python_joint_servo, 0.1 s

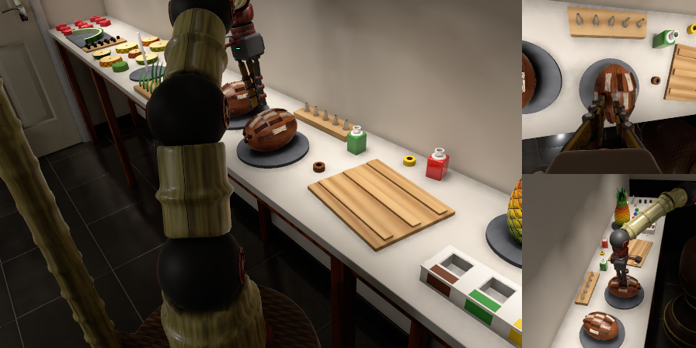R joints -15 27 29 48 -8 83 52, 708 147 1004, -9 -16 -98, -57 -80 19, 17. Torso joints 119. Base. Camera -354 -273 1510, 77 32 -55, 32 -94 -11
arm.servo_j([-0.264, 0.475, 0.500, 0.839, -0.132, 1.456, 0.905])
arm.gripper.move(0.017)
torso.move(0.119)
base.move(0.000, 0.000, 0.000)

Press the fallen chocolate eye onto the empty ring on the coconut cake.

arm.servo_j([-0.276, 0.463, 0.514, 0.855, -0.157, 1.433, 0.919])
